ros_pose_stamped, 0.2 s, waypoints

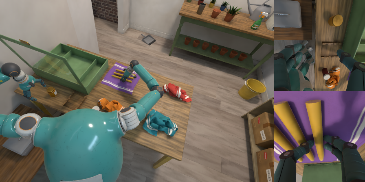R 594 -268 21, 18 34 -92, -86 50 2, 22, tips 0 -21 146, 12 17 146, -12 19 147. L 347 297 233, 12 -7 -99, 86 -49 14, 84, tips 0 52 146, 12 -50 147, -12 -50 147. Base. Camera -241 -169 1021, 56 -16 -81, -15 -98 9
right_pose: {position: {x: 0.5938, y: -0.2679, z: 0.0215}, orientation: {x: -0.487, y: 0.851, z: 0.105, w: 0.166}}
right_gripper: {position: 0.0224}
right_thumb: {thumb_x: 0.0000, thumb_y: -0.0214, thumb_z: 0.1456}
right_index: {index_x: 0.0115, index_y: 0.0174, index_z: 0.1465}
right_middle: {middle_x: -0.0115, middle_y: 0.0190, middle_z: 0.1469}
left_pose: {position: {x: 0.3474, y: 0.2974, z: 0.2331}, orientation: {x: 0.863, y: 0.500, z: 0.036, w: 0.061}}
left_gripper: {position: 0.0844}
left_thumb: {thumb_x: 0.0000, thumb_y: 0.0517, thumb_z: 0.1459}
left_index: {index_x: 0.0115, index_y: -0.0498, index_z: 0.1470}
left_middle: {middle_x: -0.0115, middle_y: -0.0498, middle_z: 0.1470}
base: {forward: 0.0000, left: 0.0000, turn_left: 0.000}

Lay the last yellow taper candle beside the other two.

right_pose: {position: {x: 0.5938, y: -0.2679, z: 0.0275}, orientation: {x: -0.488, y: 0.851, z: 0.106, w: 0.163}}
right_gripper: {position: 0.0242}
right_thumb: {thumb_x: 0.0000, thumb_y: -0.0208, thumb_z: 0.1455}
right_index: {index_x: 0.0115, index_y: 0.0201, index_z: 0.1465}
right_middle: {middle_x: -0.0115, middle_y: 0.0199, middle_z: 0.1469}
left_pose: {position: {x: 0.3467, y: 0.2975, z: 0.2341}, orientation: {x: 0.863, y: 0.500, z: 0.036, w: 0.061}}
left_thumb: {thumb_x: 0.0000, thumb_y: 0.0517, thumb_z: 0.1461}
left_index: {index_x: 0.0115, index_y: -0.0502, index_z: 0.1469}
left_middle: {middle_x: -0.0115, middle_y: -0.0502, middle_z: 0.1469}
base: {forward: 0.0007, left: 0.0001, turn_left: -0.001}
